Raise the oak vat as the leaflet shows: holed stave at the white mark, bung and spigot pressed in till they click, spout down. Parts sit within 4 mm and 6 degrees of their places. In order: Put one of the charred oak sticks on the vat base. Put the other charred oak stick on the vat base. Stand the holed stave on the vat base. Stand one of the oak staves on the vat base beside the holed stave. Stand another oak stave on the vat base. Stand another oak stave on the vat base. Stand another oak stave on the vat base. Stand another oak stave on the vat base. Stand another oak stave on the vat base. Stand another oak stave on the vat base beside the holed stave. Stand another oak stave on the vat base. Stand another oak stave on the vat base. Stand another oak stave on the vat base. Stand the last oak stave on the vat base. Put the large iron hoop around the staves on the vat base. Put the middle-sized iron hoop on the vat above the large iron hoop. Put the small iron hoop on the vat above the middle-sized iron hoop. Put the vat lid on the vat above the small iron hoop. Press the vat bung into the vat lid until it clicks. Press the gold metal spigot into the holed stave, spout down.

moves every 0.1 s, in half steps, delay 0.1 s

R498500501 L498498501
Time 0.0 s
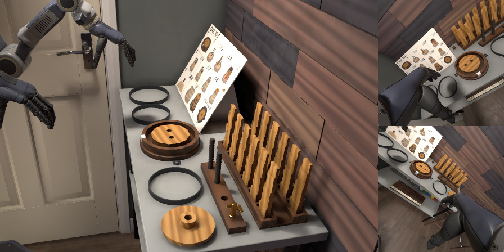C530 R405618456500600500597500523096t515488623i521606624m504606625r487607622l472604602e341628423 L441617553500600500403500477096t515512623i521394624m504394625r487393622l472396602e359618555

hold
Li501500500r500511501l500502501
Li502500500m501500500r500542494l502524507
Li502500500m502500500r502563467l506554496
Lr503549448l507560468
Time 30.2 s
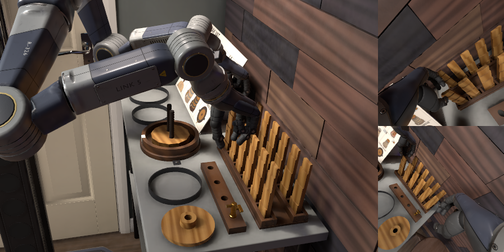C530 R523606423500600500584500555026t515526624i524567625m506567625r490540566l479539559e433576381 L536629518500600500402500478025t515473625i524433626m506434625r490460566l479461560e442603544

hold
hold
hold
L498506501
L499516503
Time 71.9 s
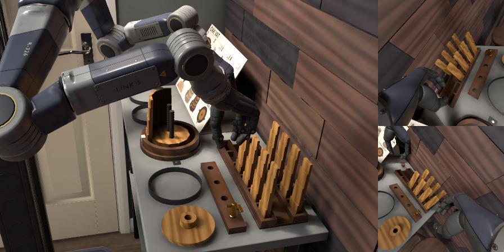C530 R523606423500600500584500555026t515526624i524567625m506567625r490540566l479539559e433576381 L524624506499600500404499527023t514472624i524434625m507434625r490460566l479461559e444602560

L544500455499462498500
L544500455500462500500
L545500457500464500500
L542508461499466498500
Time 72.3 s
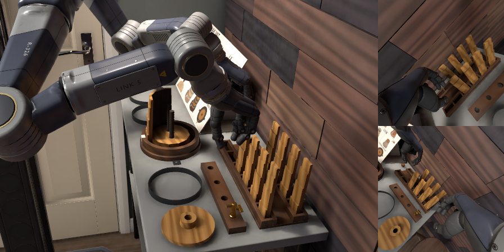C530 R523606423500600500584500555026t515526624i524567625m506567625r490540566l479539559e433576381 L535624495499600500400499499023t514472624i524434625m507434625r490460566l479461559e457595551

L535516465499470498500
L519522479499482498500
L506522493
L498514501499498498500
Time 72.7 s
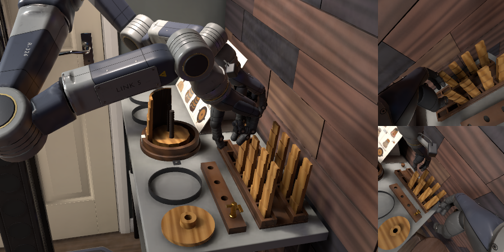C530 R523606423500600500584500555026t515526624i524567625m506567625r490540566l479539559e433576382 L543627488499600500402499478023t514472624i524434625m507434625r490460566l479461559e464589541

hold
hold
hold
L499506503
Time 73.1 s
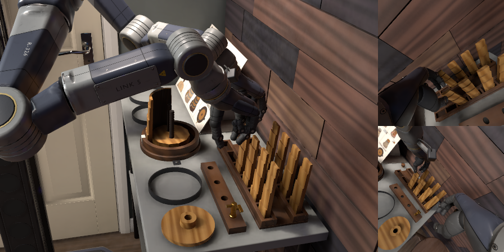C530 R523606423500600500584500555026t515526624i524567625m506567625r490540566l479539559e433576382 L543629488500600499403500477023t514472624i524434625m507434625r490460566l479461559e464589541

L499516503
L497524503502500499500
L497528503t501496500i500505500m500504500
L497526503m500505500
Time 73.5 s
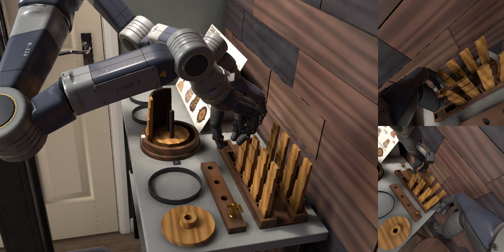C530 R523606423500600500584500555026t515526624i524567625m506567625r490540566l479539559e433576381 L543633488500600500403500477023t514472624i524434625m507434625r490460566l479461559e463590540

L496518502t500496500i500506500m500505500
Lt500496500i500506500m500505500
Li500506500m500505500
Lt500496500i499506500m500505500
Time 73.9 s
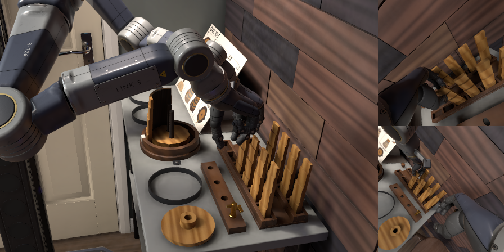C530 R523606423500600500584500555026t515526624i524567625m506567625r490540566l479539559e433576382 L543637488500600501403500477012t515467624i524441626m507440625r490460566l479461559e463590540

Lt500496500i499506500m500505500
Lt500501500i499501499m500506500
Lt501494498i499504498m499503498
Lt501486495i499506497m499504497r500500497l500500497
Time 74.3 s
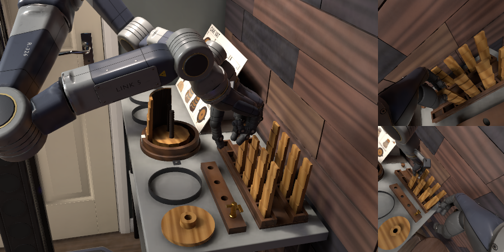C530 R523606423500600500584500555026t515526624i524567625m506567625r490540566l479539559e433576381 L543637488500600500403501477007t515467625i524445626m507445626r490460566l479461559e463590540

Lt502480493i499508497m499505496
L498486501r500500497
L498472501i498509497m500507496r500500497l501499498e512488503
L497452503500502500500t502483494r500500497l501499498
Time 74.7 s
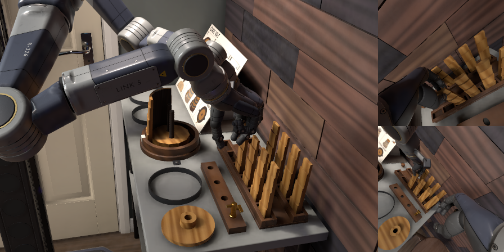C530 R523606423500600500584500555026t515526624i524567625m506567625r490540566l479539559e433576381 L543636488500600501403500477005t515465624i524446625m506445625r490460563l479460557e463590540

L493442509501506502500r500500497l500499498
L484452518501518502500
L476472525500530500500r500499497l500500498
L472488531500536500500
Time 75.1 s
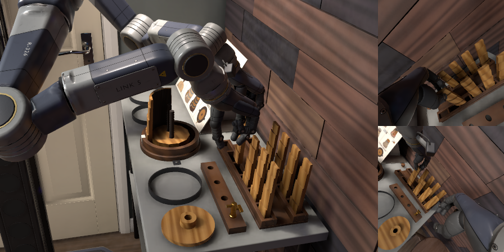C530 R523606423500600500584500555026t515526624i524567625m506567625r490540566l479539559e433576382 L542626490500600501401500484005t515465624i524446626m507445625r490460560l479459554e464589544

L472494531500536500500l500499498
L472498531498536501500r499499498l500499498
L471500530498536501500
L471500530500536500500
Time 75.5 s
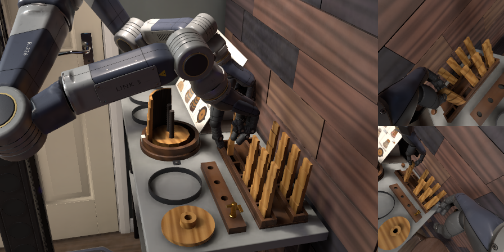C530 R523606423500600500584500555026t515526624i524567625m506567625r490540566l479539559e433576382 L536624496500600501401500511005t515465624i524446626m507445625r490459557l478458552e457595553

L470498532500536500500r500498499
L470498532500536500500
L472498531500536500500
L472498531500538500500
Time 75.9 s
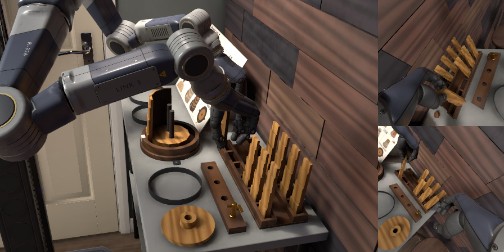C530 R523606423500600500584500555026t515526624i524567625m506567625r490540566l479539559e433576382 L530624503500600500408500538005t515465624i524446626m507445625r490457556l478458551e449599560

L472498531500538500500
L470500532501536502500e483500527
L470500532501536502500e488498527
L470498532500536500500
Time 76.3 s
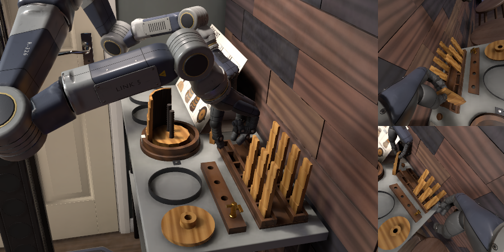C530 R523606423500600500584500555026t515526624i524567625m506567625r490540566l479539559e433576382 L524625509500600500422500563005t515465624i524446626m507445625r490457556l478458551e443600566

L470498532500536500500
L470498532501536502500
L470498532501536502500
L470500532500536500500
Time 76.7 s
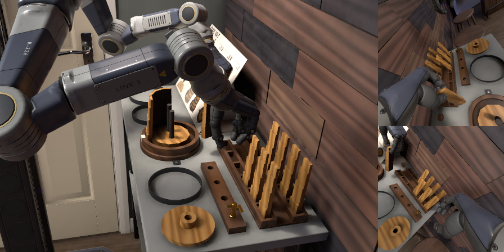C530 R523606423500600500584500555026t515526624i524567625m506567625r490540566l479539559e433576382 L518624516500600501442500582005t515465624i524446626m507445625r490457556l478458551e440600570

L470500532500536500500
L470500532501538502500
L470498532501538502500
L470498532500536500500
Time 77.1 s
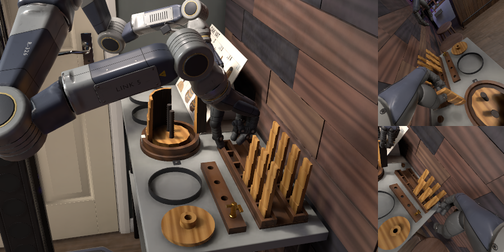C530 R523606423500600500584500555026t515526624i524567625m506567625r490540566l479539559e433576382 L512624523500600501468499595005t515465624i524446626m507445625r490457556l478458551e439599573

L471500534500536500500
L471500534498536501500
L472500536496536502500
L473500540494536502500
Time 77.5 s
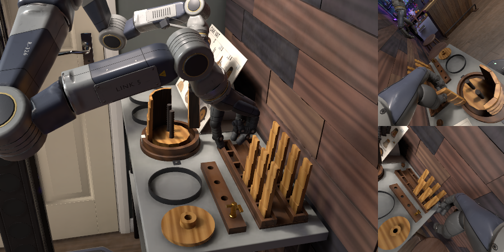C530 R523606423500600500584500555026t515526624i524567625m506567625r490540566l479539559e433576382 L506624530500600500495500600005t515465624i524446626m507445625r490457556l478458551e439598577

L477502544493534503500t503483494m499507497
L479504548489534505500
L482504549486532504500e511482526
L485504546486528504500e511476532
